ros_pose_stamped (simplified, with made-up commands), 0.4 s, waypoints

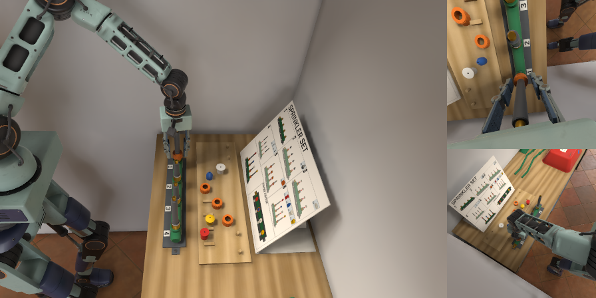R 455 201 94, -1 0 -100, -99 -16 1, 46. Base. Camera 507 -563 912, 10 69 -72, 100 -6 8
pose: {position: {x: 0.4547, y: 0.2009, z: 0.0936}, orientation: {x: 0.760, y: -0.650, z: -0.001, w: 0.004}}
gripper: {position: 0.0456}
base: {forward: 0.0000, left: 0.0000, turn_left: 0.000}

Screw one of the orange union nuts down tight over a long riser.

pose: {position: {x: 0.4550, y: 0.2014, z: 0.0934}, orientation: {x: 0.968, y: -0.251, z: 0.000, w: 0.001}}
base: {forward: -0.0001, left: -0.0001, turn_left: 0.000}
